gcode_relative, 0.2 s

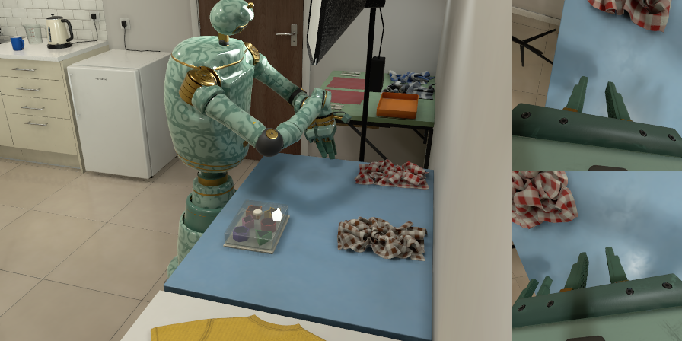R 510 -50 911, 25 2 -97, 1 -100 -2, 29. L 453 113 841, 42 0 -91, 1 -100 1, 30. Base. Camera 777 -1721 1638, -29 86 -43, 95 31 -2

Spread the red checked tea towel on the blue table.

T1 G91 G1 X2.9 Y1.8 Z-1.6
T2 G91 G1 X5.3 Y1.5 Z-0.1 A0.0 B0.3 C-0.5 S30.2
